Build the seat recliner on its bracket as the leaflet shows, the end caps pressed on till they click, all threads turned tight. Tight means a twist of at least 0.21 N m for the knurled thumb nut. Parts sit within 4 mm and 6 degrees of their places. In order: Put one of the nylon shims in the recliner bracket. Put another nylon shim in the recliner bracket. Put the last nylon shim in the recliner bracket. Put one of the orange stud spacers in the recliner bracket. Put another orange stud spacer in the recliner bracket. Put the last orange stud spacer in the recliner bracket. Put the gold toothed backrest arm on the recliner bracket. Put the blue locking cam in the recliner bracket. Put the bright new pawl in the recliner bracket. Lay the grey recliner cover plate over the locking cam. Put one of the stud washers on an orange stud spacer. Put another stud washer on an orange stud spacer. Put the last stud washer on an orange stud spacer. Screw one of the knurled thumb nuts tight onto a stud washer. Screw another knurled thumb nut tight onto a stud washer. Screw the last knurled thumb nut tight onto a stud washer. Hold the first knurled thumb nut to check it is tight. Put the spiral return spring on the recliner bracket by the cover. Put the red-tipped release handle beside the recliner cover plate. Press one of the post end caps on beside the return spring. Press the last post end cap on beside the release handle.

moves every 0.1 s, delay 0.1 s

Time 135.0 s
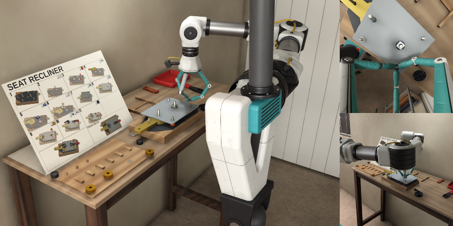C526 R521660597501600500543500590009t500491668i510506667m490506667e609592594

hold
hold
hold
hold
R500506499499500504500
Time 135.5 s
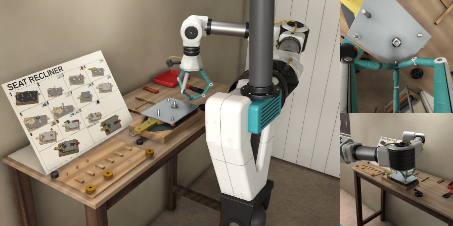C526 R521660598502600501543498590009t500491668i510506667m490506667e609592594

R501513499497500508500
R502517499497500508500
R501515499
R500514499499500503500
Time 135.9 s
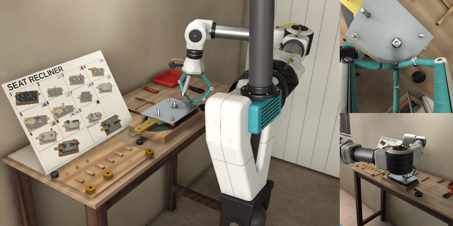C526 R521665598495600498543504590009t500491668i510506667m490506667e614595592

R500512499
R500509498
hold
hold
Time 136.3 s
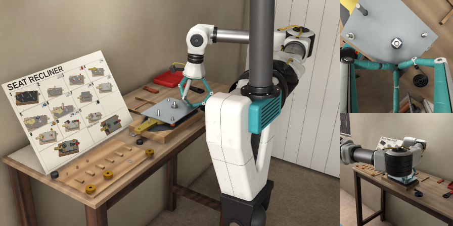C526 R521668598494600498543505590009t500491667i510506667m490506667e614596592

hold
Rt500501500i497499499m503499499
Ri499500500m501500500
Rt500499500i501500500m499500500
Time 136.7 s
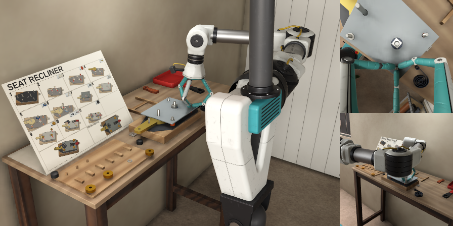C526 R521668598493600498543505590009t500491667i510506668m490506667e614596592

Rt500498500i501501500m499501500
Rt500497500i502501500m498501500
Rt500497500i503502500m497502500
Rt500492501i505503500m494504501
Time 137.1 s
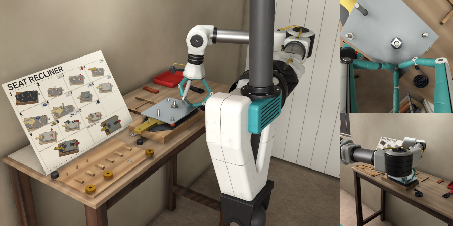C526 R521668598493600498543505590013t500488667i512507668m489507667e614596592

Rt500490501i506503500m492505501
Rt500490501m492504501
Rt500494500i501501500m493503501
hold
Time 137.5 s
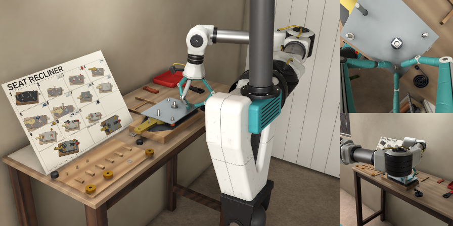C526 R521668598494600498543505590030t500477668i518510668m481511667e614596592

Rt500501499i498499499m500500501
Rt500504498i497498498m503498499
Rt500504499
R500499499
Rt500501500m502499500
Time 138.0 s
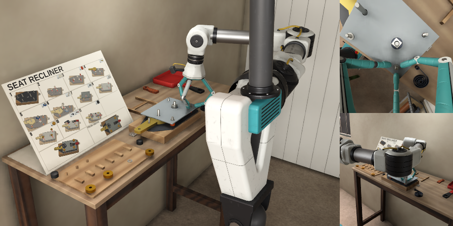C526 R521668598494600498543505590024t500481666i515508666m483509666e614596592

Rt500500502i502501502m500500502
R500497498
R499488497t500500501i502501501
R497478493
R489475481500502499500
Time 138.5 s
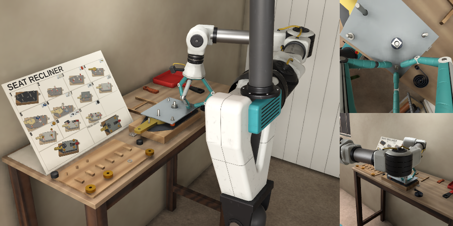C526 R521667597493600498543505590026t500481668i517509668m483509668e614596592

R481478467501504499500
R472487453501506499500
R466494445501507499500e460475511
R463499439500508499500e451471511
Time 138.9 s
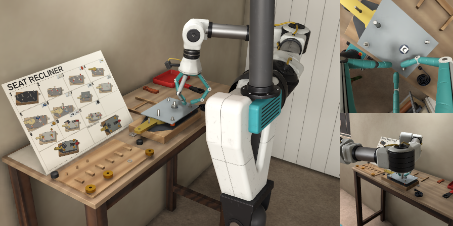C526 R514661588494600499546503588026t500481668i517510667m483509668e605591595

R462502437500508498500e443469510
R462505436500508498500e437474508
R462507436500508499500e435477505
R462509436500508499500e430480501
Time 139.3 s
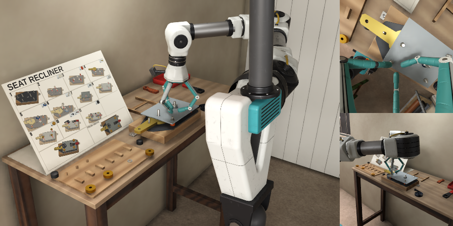C526 R502662569497600500554502584026t500481668i517510667m483509668e584581599

R463512436499508499500e428484497
R462514437499507499500e426488493
R462516437499507499500e425490488
R463516438500507500500e424493482
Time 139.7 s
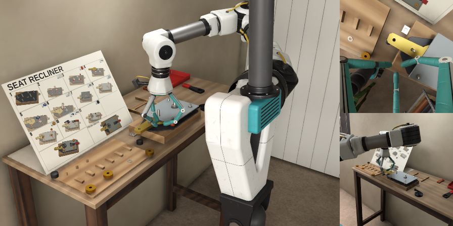C526 R489666549498600500561501579026t500481668i517510667m483509668e559575597

R463517438500508500500e425497478
R464516439500508500500e428500474
R466516442499507500500e434502471
R472513451499506499500
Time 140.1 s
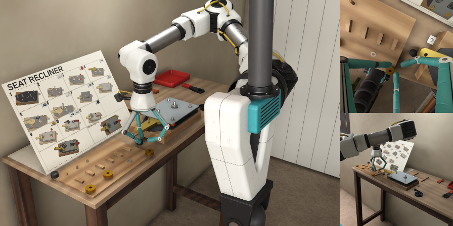C526 R477672530500600501568500574026t500481668i517509667m483509668e534573589

R479510463
R487505477500503500500
hold
hold
